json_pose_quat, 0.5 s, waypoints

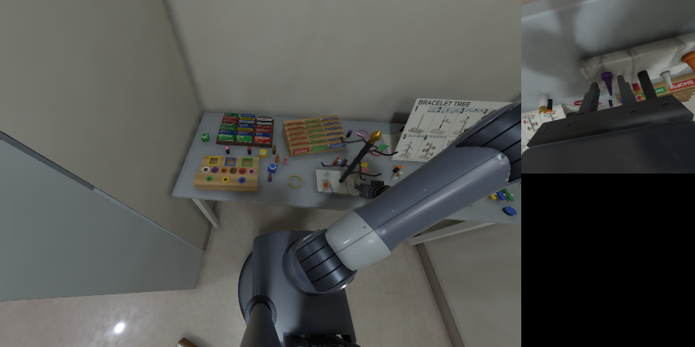R 376 -309 53, 64 1 -76, -1 100 1, 35. Base. Camera 11 151 742, 54 -1 -84, -1 -100 0
{"arm": {"position": [0.376, -0.309, 0.053], "rotation": [0.343, -0.002, 0.939, 0.004], "gripper": 0.035}, "base": [0.000, 0.000, 0.000]}

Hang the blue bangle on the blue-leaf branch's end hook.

{"arm": {"position": [0.353, -0.422, 0.104], "rotation": [0.343, 0.040, 0.938, -0.012], "gripper": 0.057}}
